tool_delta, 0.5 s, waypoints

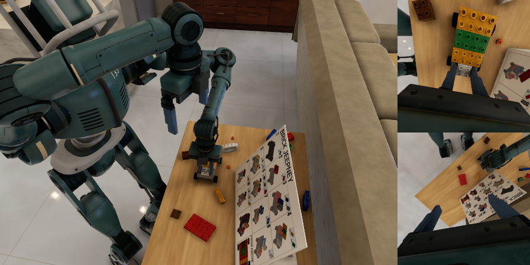R -36 424 493, 0 100 0, 56 0 83, 110. L 0 860 672, 0 100 0, 97 0 -23, 33. Base. Camera 929, -2 70 71, 100 3 0

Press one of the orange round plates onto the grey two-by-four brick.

R500500500 L507507480500500484491 B500500500
